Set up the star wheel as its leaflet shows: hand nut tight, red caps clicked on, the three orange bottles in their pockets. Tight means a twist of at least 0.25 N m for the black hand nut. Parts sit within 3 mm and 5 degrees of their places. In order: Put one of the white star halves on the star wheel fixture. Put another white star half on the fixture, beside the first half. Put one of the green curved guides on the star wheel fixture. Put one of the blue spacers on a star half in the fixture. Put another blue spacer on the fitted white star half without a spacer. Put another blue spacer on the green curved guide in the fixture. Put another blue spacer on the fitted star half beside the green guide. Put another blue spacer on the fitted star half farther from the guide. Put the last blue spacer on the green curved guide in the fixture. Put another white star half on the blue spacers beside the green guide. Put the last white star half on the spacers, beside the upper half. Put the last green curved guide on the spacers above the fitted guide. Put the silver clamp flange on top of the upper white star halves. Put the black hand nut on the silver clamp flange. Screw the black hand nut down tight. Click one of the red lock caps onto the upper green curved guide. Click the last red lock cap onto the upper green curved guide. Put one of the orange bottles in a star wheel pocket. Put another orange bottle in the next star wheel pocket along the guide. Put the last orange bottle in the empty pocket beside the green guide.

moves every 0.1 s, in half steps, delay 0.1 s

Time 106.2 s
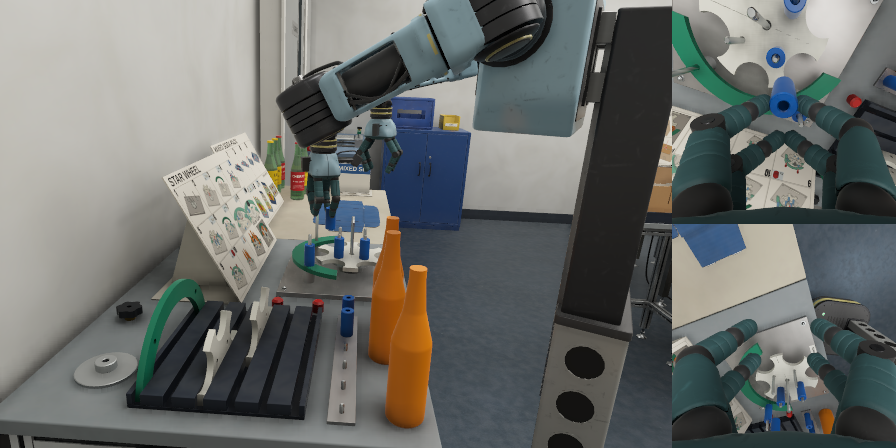C517 R531560573504600502592497462046t518469631i519531631m481531630r481469630e603485577 L494575509501600501528501404018t518517631i519482631m481494627r481507628e490516429

L536510593505514502500t500492498i500513496m500501500r500499500
L524514562503510501500t500493498i500512496m500501500
L512512530m500499500r500501500
L505508511t500494498i500511496m500499500
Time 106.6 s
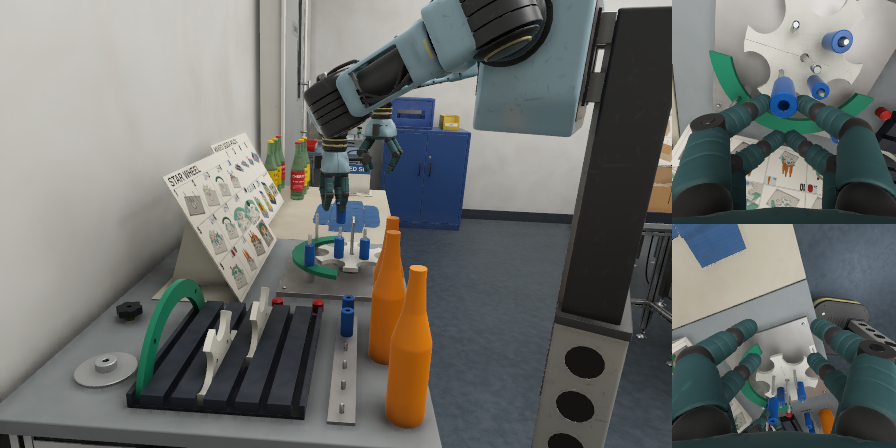C517 R531560573504600502592497462046t518469631i519531631m481531630r481469630e603485577 L499577524501600502521501402018t518517631i519482631m481494628r481508628e499514446

Lt500495498i500509497m500498501r500502501
L501502497t500497499i500506498m500496502r500504502
Lm500496502
hold
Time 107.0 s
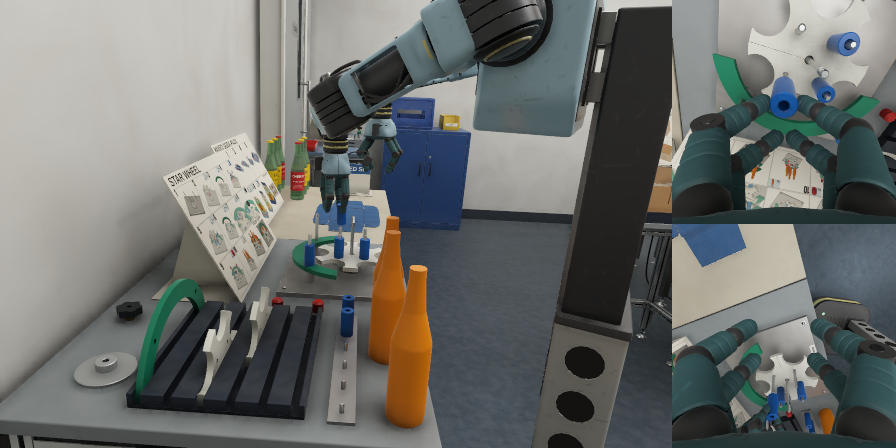C517 R531560573504600502592497462046t518469631i519531631m481531630r481469630e603485577 L499578525501600502520502402019t518517631i519482631m481491629r481510629e501514448

Lr500502500
hold
L500498496
L499498494
Lt500495499i500508498r500499500
Lm500501499
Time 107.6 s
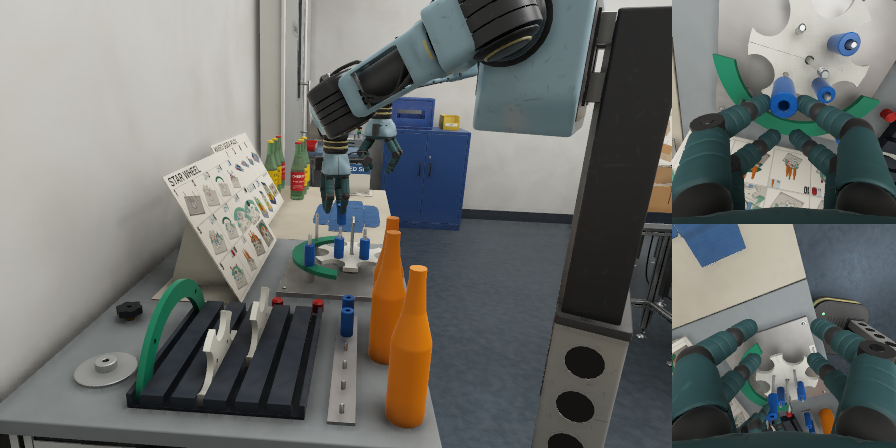C517 R531560573504600502592497462046t518469631i519531631m481531630r481469630e603485577 L499578525501600502520502402019t518517631i519482631m481489630r481513630e501514447

Li500508497
hold
Lt500496498i500507497m500499500r500501500
Li500506498
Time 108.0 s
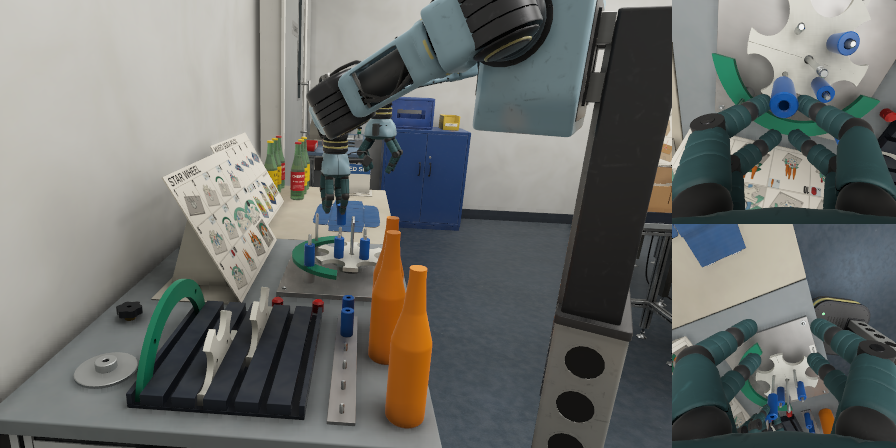C517 R531560573504600502592497462046t518469631i519531631m481531630r481469630e603485577 L499578525501600502520502402019t518517632i519482631m481490629r481512630e500514447

L501498497496500502500
L501496497493500503500t500495499i500508498m500501500r500499500
L501500497t500494498i500510497m500503499r500497499
L501504497t500493498i500512496m500504499r500495498
